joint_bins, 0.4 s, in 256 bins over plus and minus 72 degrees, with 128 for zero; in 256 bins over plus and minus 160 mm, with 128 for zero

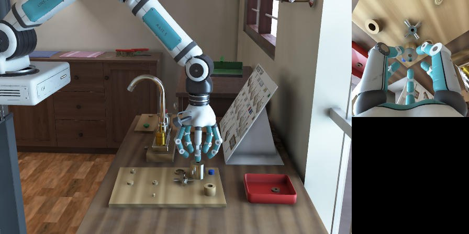R joints 11 48 88 0 44 -102, 648 -112 891, 0 0 -100, -2 100 0, 54, tips 0 -35 147, 34 -11 147, 21 28 147, -20 29 146, -34 -11 147. Torso joints 736. Base. Camera 678 -1242 1352, -8 95 -30, 100 8 0

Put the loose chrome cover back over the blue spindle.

128 133 126 128 125 128 88 128 128 128 128 128 128 128 128 128 128 128 128 128 128 128 128 128 128 128
